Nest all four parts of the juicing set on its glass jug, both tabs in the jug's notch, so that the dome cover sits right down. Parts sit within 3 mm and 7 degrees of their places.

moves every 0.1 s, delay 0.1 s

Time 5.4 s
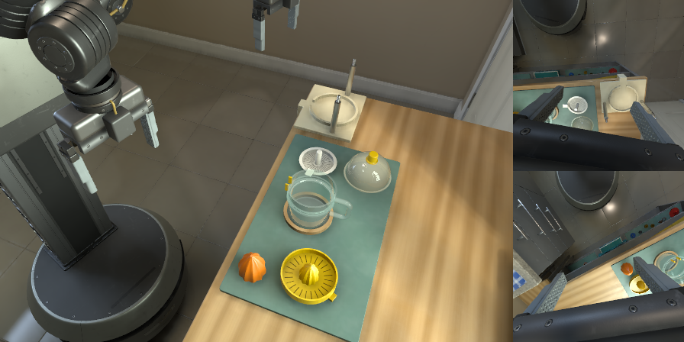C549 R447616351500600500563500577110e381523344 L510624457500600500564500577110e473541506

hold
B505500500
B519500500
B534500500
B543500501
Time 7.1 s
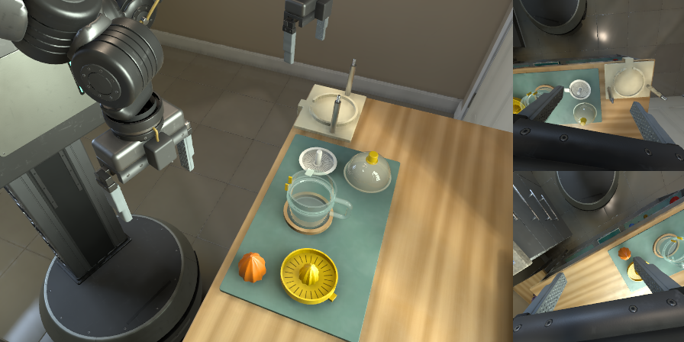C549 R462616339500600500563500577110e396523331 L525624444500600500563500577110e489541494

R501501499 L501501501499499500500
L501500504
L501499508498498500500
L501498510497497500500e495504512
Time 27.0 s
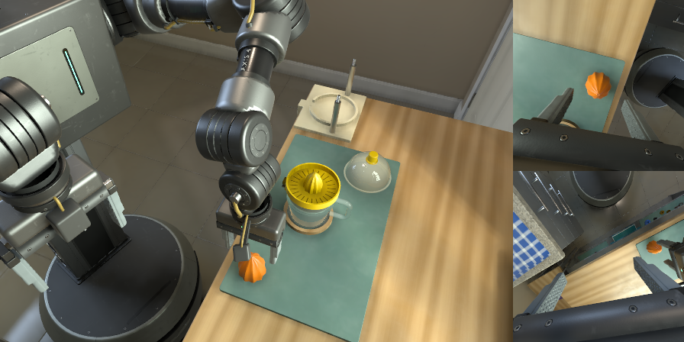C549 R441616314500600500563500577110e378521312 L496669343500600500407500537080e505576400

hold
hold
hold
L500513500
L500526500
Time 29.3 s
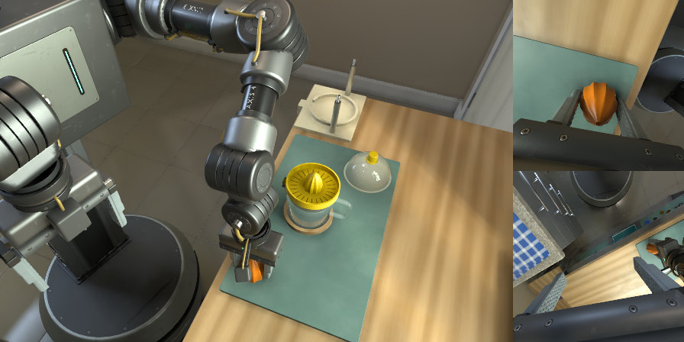C549 R441616314500600500563500577110e378521312 L496686343500600500407500537057e506588397

L500461500e497470506
L499447500500499500500e496463509
L500444502500498501500e496464511
L506446507500497501500e497464516
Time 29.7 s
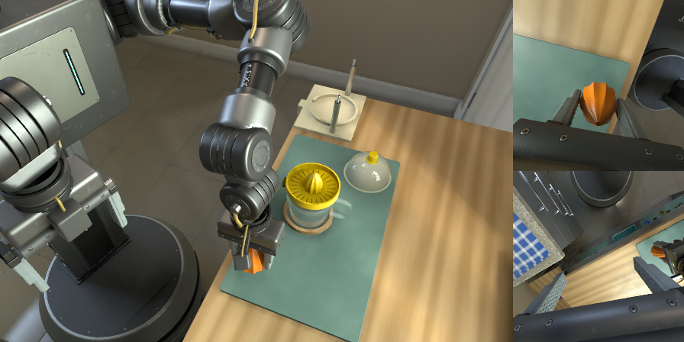C549 R442616314500600500563500577110e378521312 L496673343501600500407501537057e505578399

L513449514501496500500e499466521
L522458524501496500500
L529468532500496500500
L535479539500495500500
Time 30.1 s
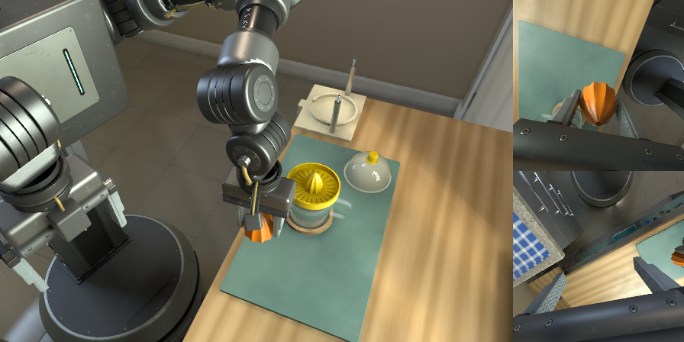C549 R441616314500600500563500577110e378521312 L501652349500600500405500532057e505564408

L537488541500496500500
L539495542501496500500
L538500540501497500500
L534503537500497500500
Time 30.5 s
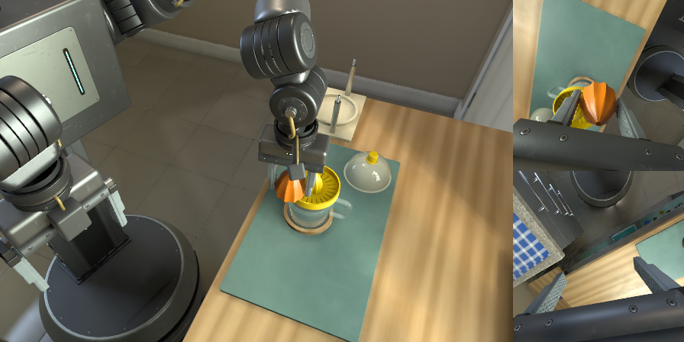C549 R442616314500600500563500577110e378521312 L516646366500600500404500527057e511561425

L527504531
L516502518
hold
hold
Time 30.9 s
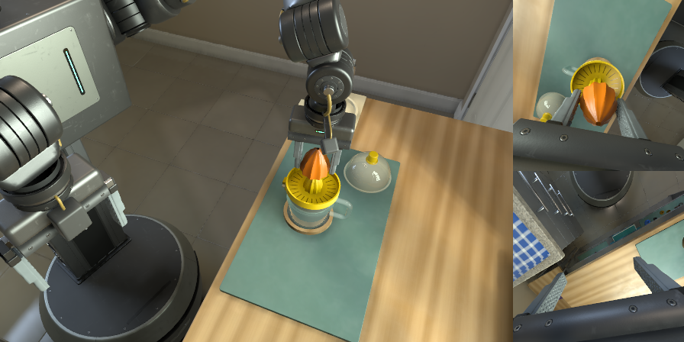C549 R442616314500600500563500577110e378521312 L528647378500600499403500524057e515563437

hold
hold
hold
L500500501
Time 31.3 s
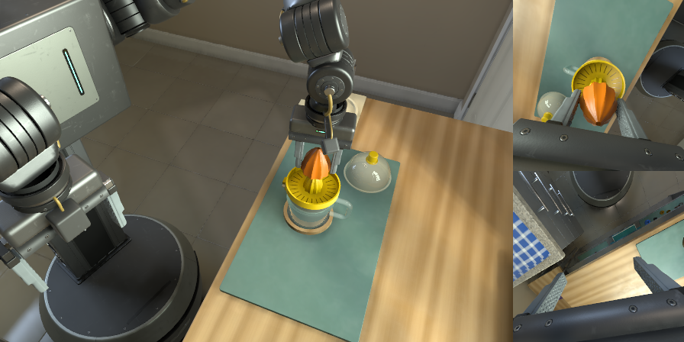C549 R441616313500600500563500577110e378521312 L528647378500600500403500524057e515563437

hold
hold
hold
hold
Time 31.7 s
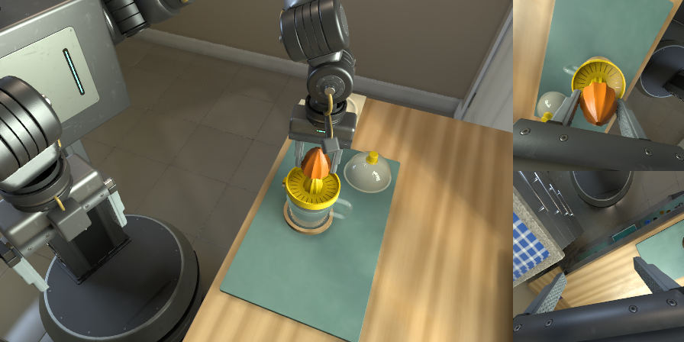C549 R441616314500600500563500577110e378521312 L528647378500600500403500524057e515563437

L500506500501500500500
L500513500e501503496
L500520500
L500524500
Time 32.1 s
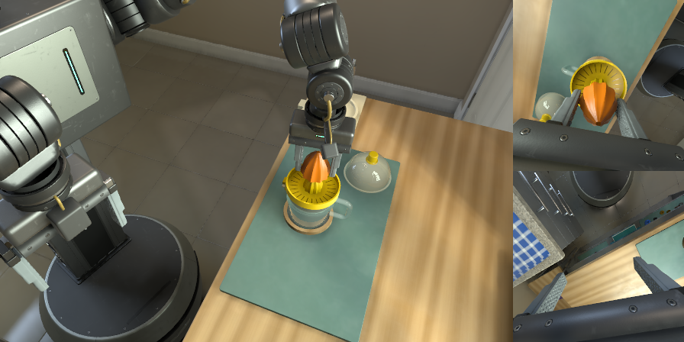C549 R441616314500600500563500577110e378521312 L528651378500600501403500524057e515564436

L499524501
L500519500
L500513500
L500510500
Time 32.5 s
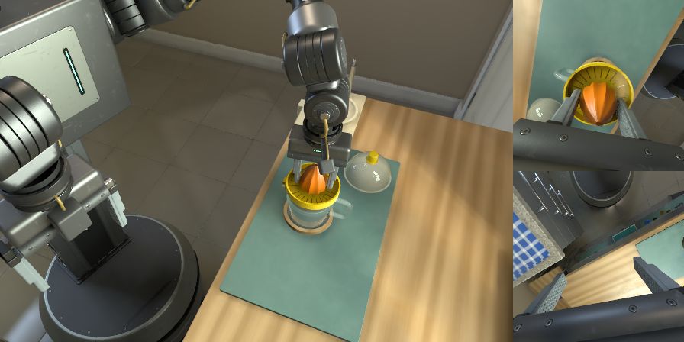C549 R442616314500600500563500577110e378521312 L528660378500600501403500524057e517569435

hold
hold
L500500500
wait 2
L500500500500500500511
hold
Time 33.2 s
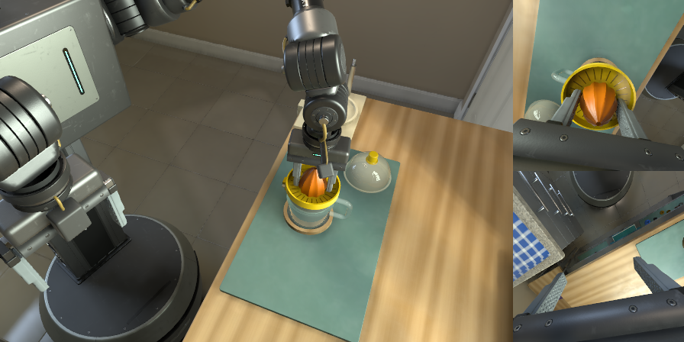C549 R441616314500600500563500577110e378521312 L528662378500600501403500524057e518571435

hold
hold
hold
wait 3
L500483500
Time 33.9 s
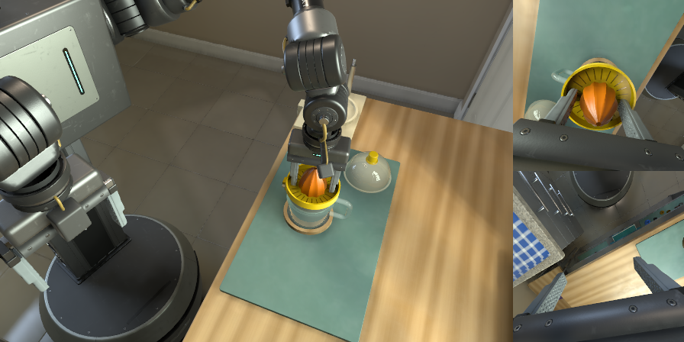C549 R441616314500600500563500577110e378521312 L528662378500600501403500524068e518571435

L501465501
L505454504
L512456510500500500480
L525471518
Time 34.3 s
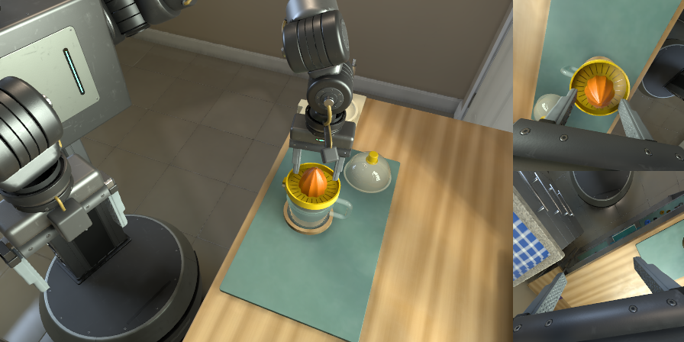C549 R441616314500600500563500577110e378521312 L529650379500600500403500524068e515564437

L537487526
L542504530
L543512531
L540518529e505511510
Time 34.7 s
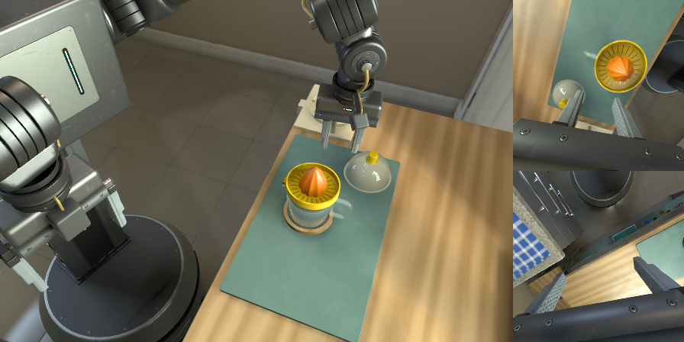C549 R441616314500600500563500577110e378521312 L542643388500600500403500524048e515561443

L538521528
L537527527
L534531524
L526532518e509526502
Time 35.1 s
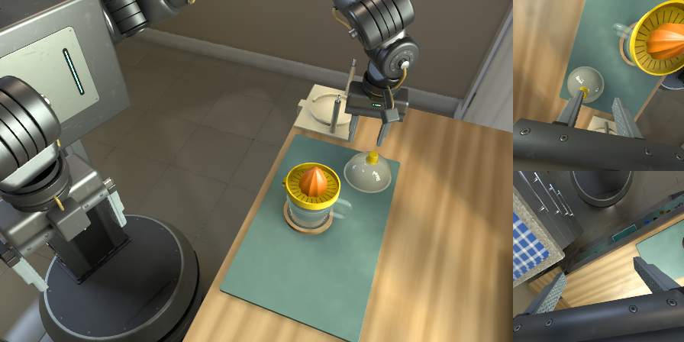C549 R441616314500600500563500577110e378521312 L558652400500600500403500524048e518568445

L517530512e508526502
L508518505
L502507501
hold
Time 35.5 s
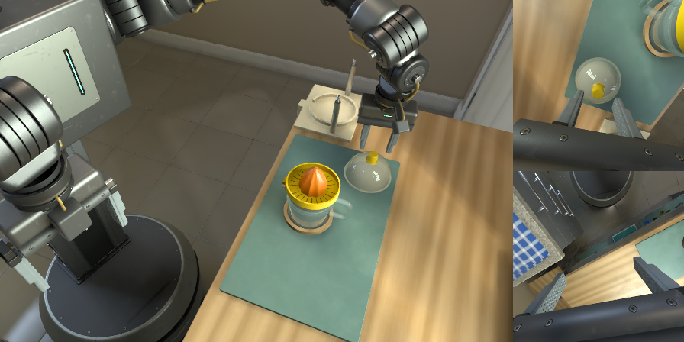C549 R442616314500600500563500577110e378521312 L566664406500600501403500524048e521577445

hold
L500509500
L500519500499500500487
L499521501
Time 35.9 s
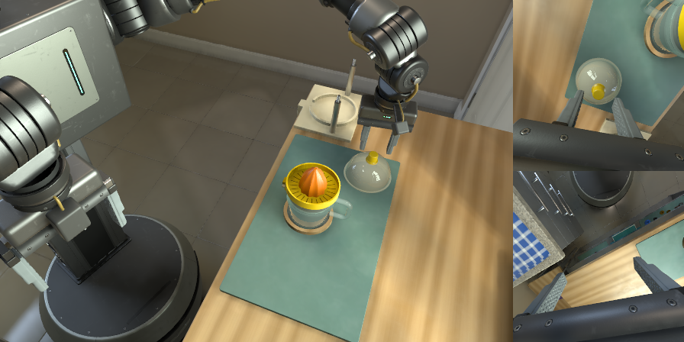C549 R441616314500600500563500577110e378521312 L566665406500600500403500524048e521578445

L500516500
L499508500
L499502500
hold
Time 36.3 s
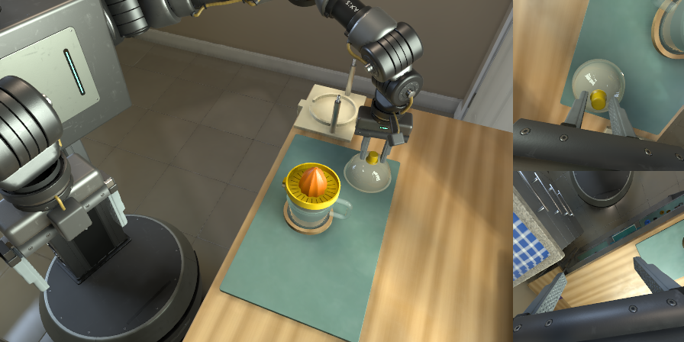C549 R442616314500600500563500577110e378521312 L566672406500600500403500524035e522582446

L500500500500499500465
hold
hold
hold
